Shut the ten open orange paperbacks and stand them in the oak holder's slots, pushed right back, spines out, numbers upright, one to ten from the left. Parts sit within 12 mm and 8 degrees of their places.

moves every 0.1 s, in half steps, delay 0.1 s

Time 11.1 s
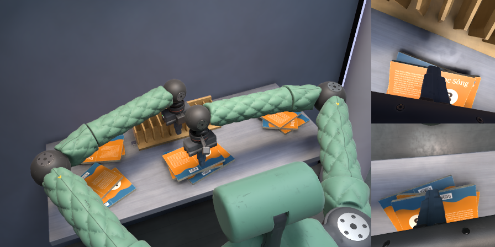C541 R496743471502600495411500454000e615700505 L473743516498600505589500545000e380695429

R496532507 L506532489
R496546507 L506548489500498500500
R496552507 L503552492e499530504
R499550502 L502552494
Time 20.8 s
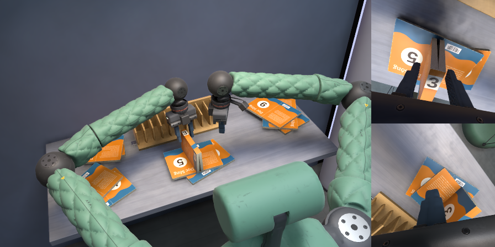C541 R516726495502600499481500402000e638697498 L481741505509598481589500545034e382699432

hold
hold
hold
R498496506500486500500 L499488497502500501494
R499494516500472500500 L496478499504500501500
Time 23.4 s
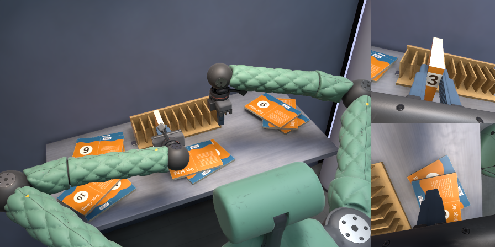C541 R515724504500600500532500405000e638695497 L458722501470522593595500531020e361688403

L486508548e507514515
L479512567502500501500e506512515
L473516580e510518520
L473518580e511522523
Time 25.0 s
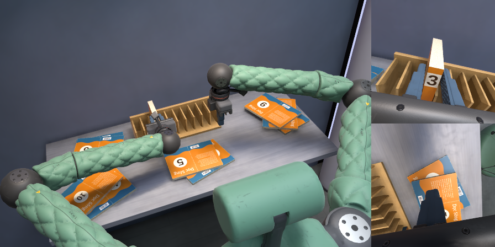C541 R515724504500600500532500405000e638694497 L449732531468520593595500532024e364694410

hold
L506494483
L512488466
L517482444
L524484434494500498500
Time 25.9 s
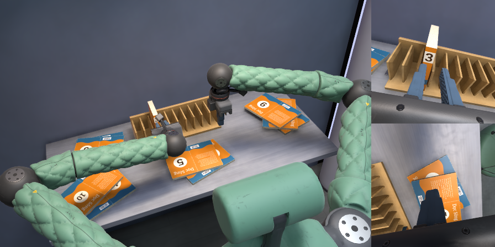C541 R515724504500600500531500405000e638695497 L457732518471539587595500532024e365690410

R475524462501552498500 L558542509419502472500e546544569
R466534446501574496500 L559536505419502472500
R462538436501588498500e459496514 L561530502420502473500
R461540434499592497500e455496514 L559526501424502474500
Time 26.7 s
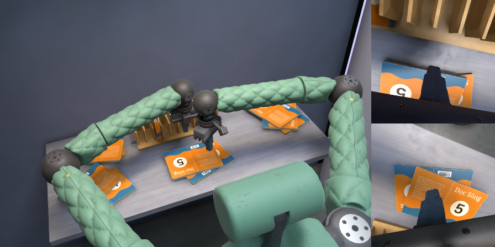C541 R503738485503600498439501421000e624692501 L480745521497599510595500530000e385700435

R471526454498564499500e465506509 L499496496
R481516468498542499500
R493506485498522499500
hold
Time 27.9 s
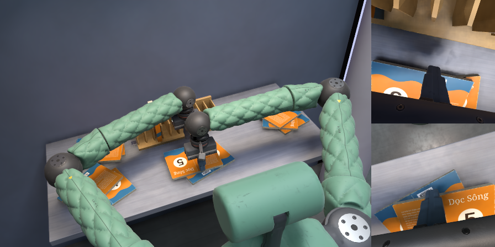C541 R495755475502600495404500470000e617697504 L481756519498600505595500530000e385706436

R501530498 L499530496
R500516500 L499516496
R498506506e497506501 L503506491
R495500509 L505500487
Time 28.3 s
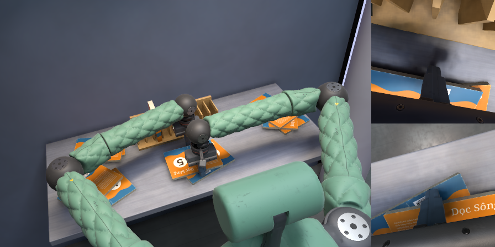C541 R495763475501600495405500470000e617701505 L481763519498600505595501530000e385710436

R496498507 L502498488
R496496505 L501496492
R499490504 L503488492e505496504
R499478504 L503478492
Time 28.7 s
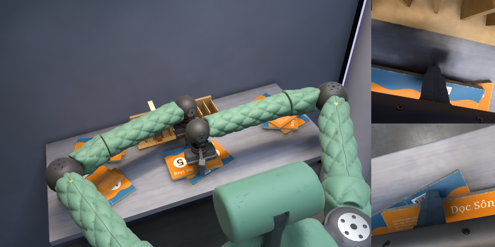C541 R495763476502600495405500469000e616701505 L482763517498600506595500530000e384710435

R499460504 L504462493
R499446504 L503448492
R499438504e499474497 L503438492
R499436504e501468496 L503436492
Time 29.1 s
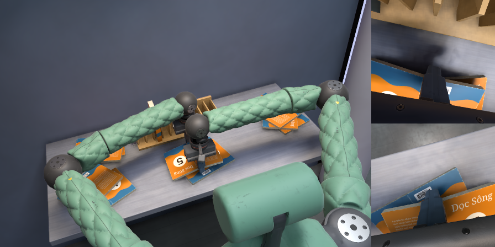C541 R495757476502600494405500470000e617698504 L482757517497600506595501530000e385706435

R497440503 L504442493
R499452502 L504454493
R499470504 L502470494
R499486504 L502486494
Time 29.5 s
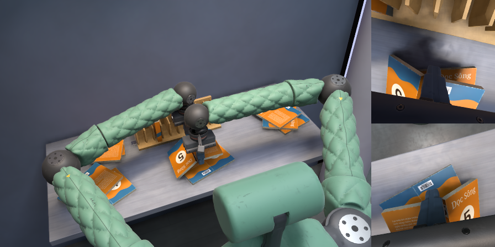C541 R495746476502600494405500469000e617691503 L482746517498600506595501530000e385701435

hold
hold
R497488501 L502490494
R498484499 L502484494
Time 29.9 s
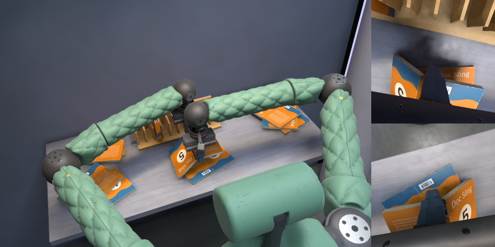C541 R495745476502600494405500470000e617691503 L482745517498600506595500530000e385700435

R500484500 L501484496
hold
hold
hold
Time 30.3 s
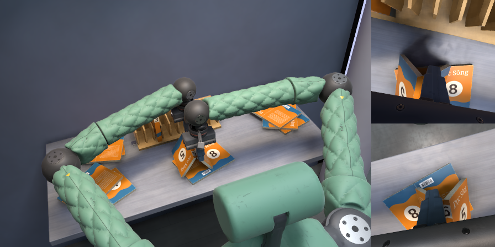C541 R495743476501600495405500470000e617690503 L482743517498600506595500530000e385699435

R501498492 L499498504
R501498485500500500540 L496494511
R494496485500500500540 L496476511
R487496489500500500540 L498456506e509484505
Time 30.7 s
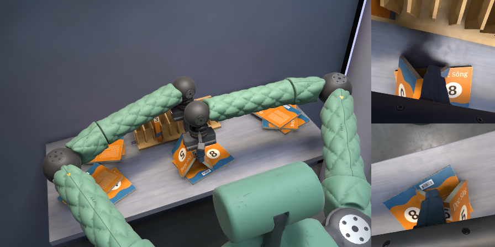C541 R495743475501600495405500470006e617690503 L481742519498600505595501530000e386699436

R482496490500500500540 L499448502e511478506
R484498490500500500540 L497454501e509486505
R491498495502500501522 L498472499e507494504
Le506506506
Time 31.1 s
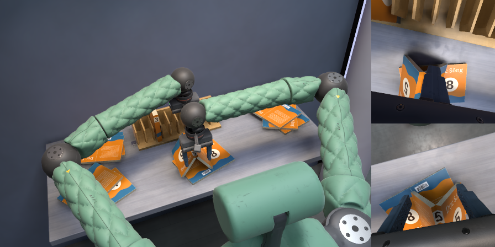C541 R492743473501600495405500470079e613689504 L481733520498600505595500530000e387694436

hold
hold
hold
R494502517513500505500 L484494484500486500500
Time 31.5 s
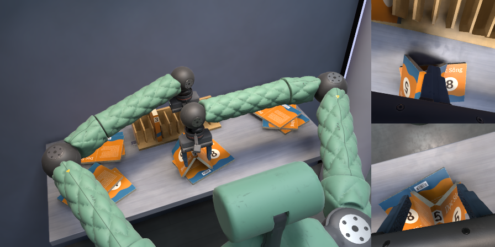C541 R491743474501600496405500470079e613689504 L481733520498600505595501530000e387694436

R487506538527502509500 L463492466499466497500
R485508545532502511500 L433486443499444497500e444498447
R488506542531500508460 L411482425498426499500e433492431
R493502525520500505460 L401480418499416497500e427496418
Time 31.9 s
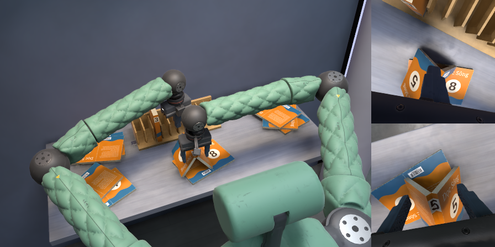C541 R489745482495599513405499470079e613688503 L471731511497600504582500558000e380693429

R497498508508500503460 L404480421497418497500e430498415
R500498500502500501461 L426486437497434497500
L452488456498454499500
L477494480497478501500
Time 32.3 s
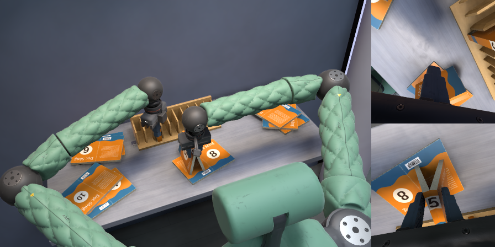C541 R488743484494598520405500470020e614686503 L453728496498600502541499591000e365691411

hold
L502498501500500500500
R501514503500500500494
hold
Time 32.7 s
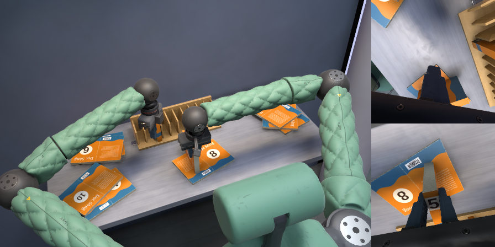C541 R488743484493598520405500470020e614686503 L451728495498600501535500594000e363691408

hold
hold
L502496501
L503496503
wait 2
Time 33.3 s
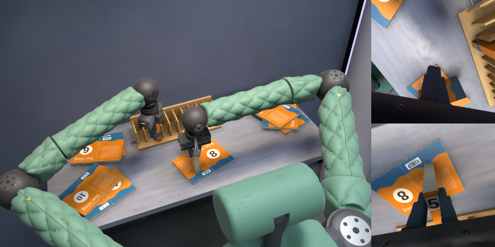C541 R488743484494598520405500470020e614686503 L451728495498600501535500594000e363691408

hold
R501502503 L490494486500488500500
R501492503500498500500 L476492471500476500500
R499474502500484500500 L454488448501458498500
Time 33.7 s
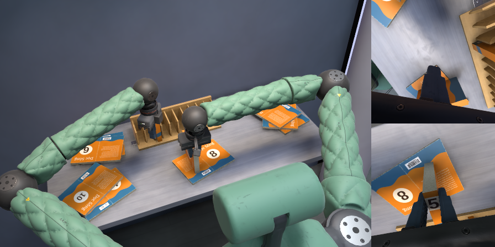C541 R488743484493598520405500470020e614686503 L449727494498600501530500596000e363691407

R496458501500466500500e510492497 L441484431501442498500e458500426
R493458502500442500500e513502498 L433482424501436498500e455500415
R492466504502422501500e516520501 L436484427499438497500e459504416
R492474510502412501500e516530503 L449490445499452497500
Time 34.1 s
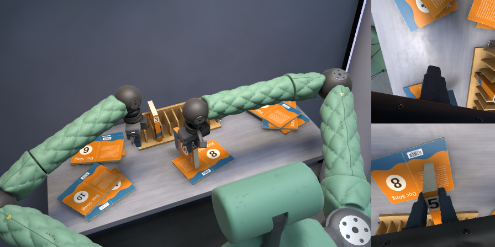C541 R487736485488598516419500441020e616685502 L436725480499600501488499599000e354691391

R492478512500408500500e513532505 L470494464498468499500
R492478510500408500500e504532506 L487496483498484499500
R493478508500408500500e500528506
R496478507501408498500
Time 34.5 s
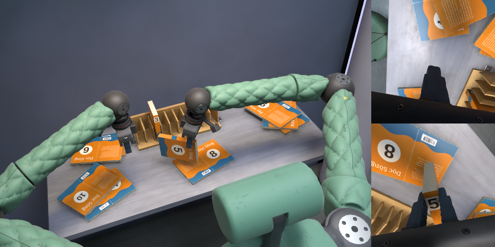C541 R485732487481598504475499403020e619690503 L430724473501600500468500595000e349691379

R497480508503410492500
R499480508506416483500
R501480511511420474500e442482508
R502480513519422469500e435462503
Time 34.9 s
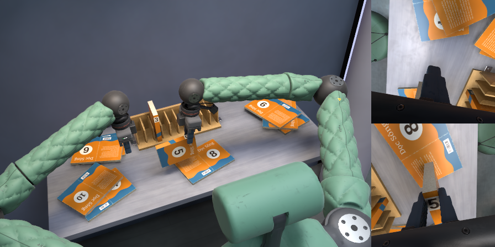C541 R484728489491599496539500408020e614693504 L430724473501600500468500595000e349691379

R504480514529426465500
R502478518537426466500
R501478522540426469500
R499478523544426477500e475462492
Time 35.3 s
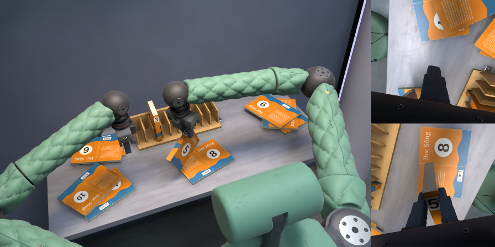C541 R484725493513597519582500443020e602683504 L430724473501600500468500595000e349691379

R495478521546424482500e495462490
R491480520547426491500e516472491
R487484521552426497500e532484492
R486488523556434502500e540500495
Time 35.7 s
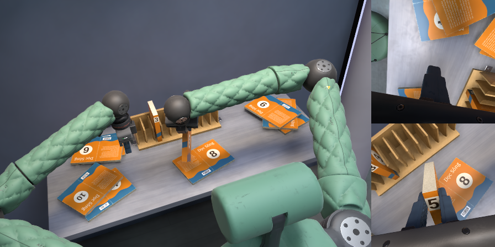C541 R482721498502583556600500495020e601674501 L430724473501600500468500595000e349691380

R484494522561446508500e540500495
R483500524571464516500e517456482
R484500522575480521500e481416470
R489498513561490519500e462440481
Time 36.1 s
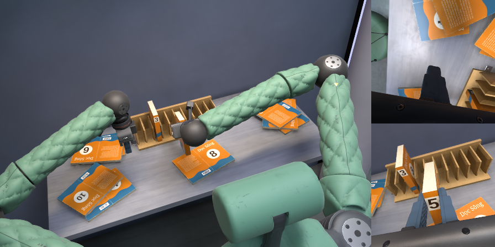C541 R478721504474546585596500529020e608669499 L430724473501600500468500595000e349691379

R494498506540496514500e466488499
R501500504520500509500e481508506
hold
hold
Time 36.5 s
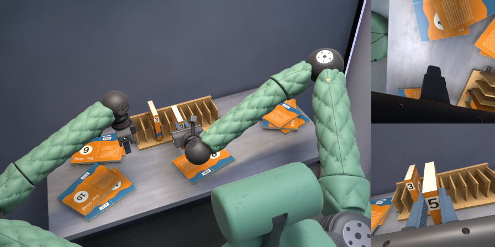C541 R476721506469521593595500531020e602661496 L430724473501600500468500595000e349691380

hold
hold
hold
hold
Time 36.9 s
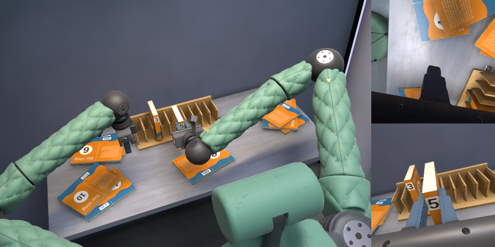C541 R476721506469521593595500531020e602661496 L430724473501600500468500595000e349691379

R504496499 L503498499
R504496499
hold
hold
R499500510
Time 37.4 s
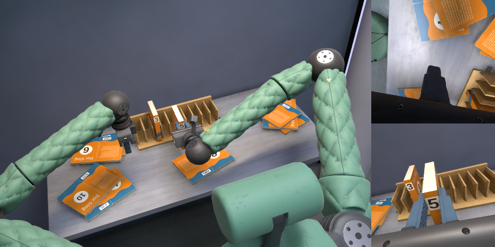C541 R477721506469521593595500531020e602661496 L430724473501600500468500595000e349691379

R494504525502498501500
R488510549 L503496499
R481512568
R475516578e490524511
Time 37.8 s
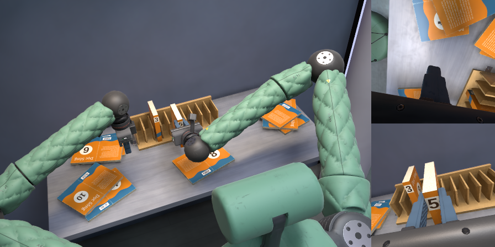C541 R475723512469521593595500532020e603663497 L430724473501600500468500595000e349691379

R474518582
R477520574
R481522561
R489516539
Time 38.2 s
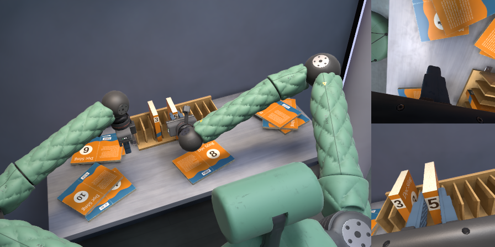C541 R469728529469521593595500532020e601668499 L430724473501600500468500595000e349691379

R495512521
R499506510
R500502506
R501500503
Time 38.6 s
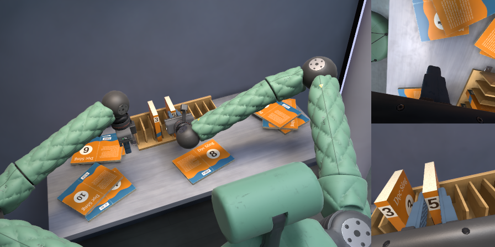C541 R467731535469521593595500532020e600671500 L430724473501600500468500595000e349691379

R502498501500500500510
R502498501500500500504
hold
hold
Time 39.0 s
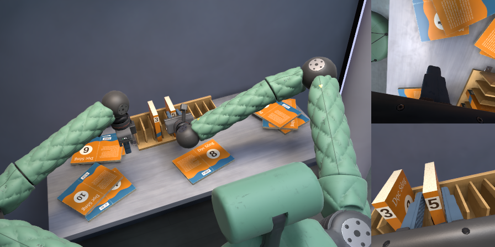C541 R467732536469521593595500532030e600671501 L430724473501600500468500595000e349691379

hold
hold
R507494486
R512490470e496494499
R518484447
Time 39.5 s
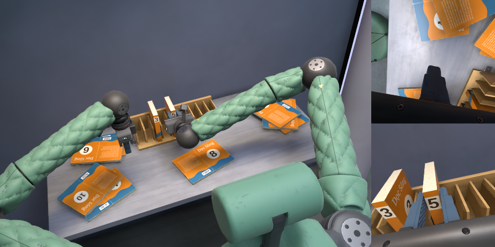C541 R467732535469521593595500532024e600671501 L430724473501600500468500595000e349691379

R525482432496500499500
R535494428477502492500
R542508432458504486500
R547522436441512482500e523484489
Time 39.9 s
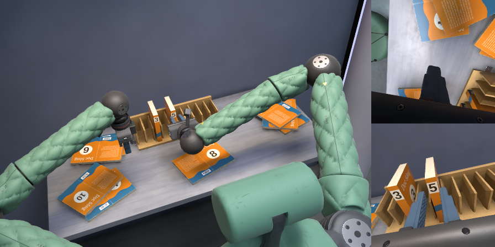C541 R472730523469527591595500532024e603667499 L430724473501600500468500595000e349691379

R547528442434526484476e506488494
R545524448434546488500e482500502
R543520455442562495500e465510509
R540518457447572501500e466522514
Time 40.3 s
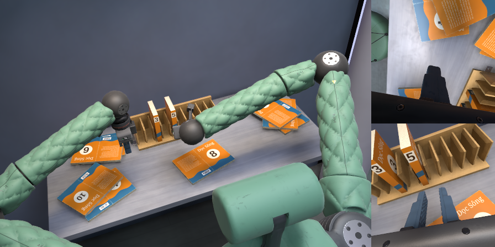C541 R481735510489567574599501514011e605664497 L430724473501600500468500595000e349691379

R536516457451574507500e478534516
R535514453451576513500e494544517
R533514454456578519500e516546516
R527512457460578524500e535550514
